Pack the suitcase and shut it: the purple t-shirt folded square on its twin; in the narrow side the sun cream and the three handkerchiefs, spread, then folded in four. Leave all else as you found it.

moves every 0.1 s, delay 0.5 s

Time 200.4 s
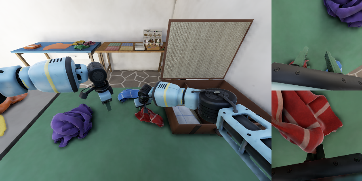C541 R505643356493598521406501465002e564563298 L453602329500600500449500586051e390537288 E500541

R504480498
R505472496
R506469494
R507469493
R508472492e516479499
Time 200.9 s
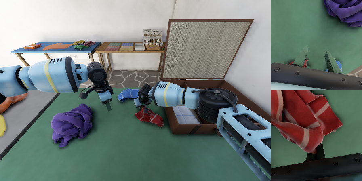C541 R505643356493598521406501465002e564562298 L453602329500600500449500586051e390537288 E500541

R510476490498501500500
R511478488496503499500
R512479485495504499500
R514479482494503499500
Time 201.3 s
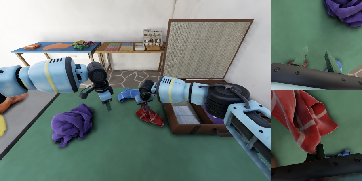C541 R507632354493598521406501465002e570556298 L453602329500600500449500586051e390537288 E500541

R516480478494504498500
R516480476495504498500
R517483474495504499500
R517484472495504499500
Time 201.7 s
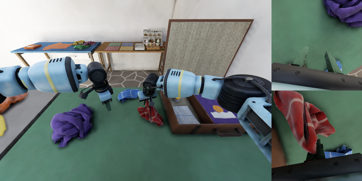C541 R511620350494598519406500467002e577548298 L453602329500600500449500586051e390537287 E500541

R516487470495503499500
R515489470495503499500
R515492469495504498500e517491491
R513494469495504498500e515492491
